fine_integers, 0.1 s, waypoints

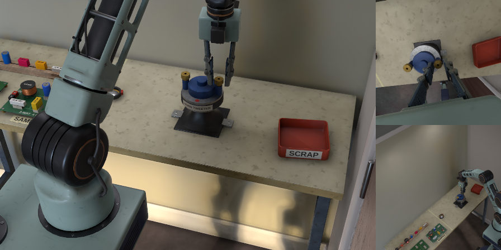R 564 -125 157, 0 0 -100, 13 -99 0, 31. Base. Camera -527 -402 944, 72 24 -64, 30 -95 -2
56443,-12460,15651,31350,2019,-49,3095,0,0,0

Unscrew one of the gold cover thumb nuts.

56428,-12419,15595,29969,-9301,-38,3096,26,-37,4
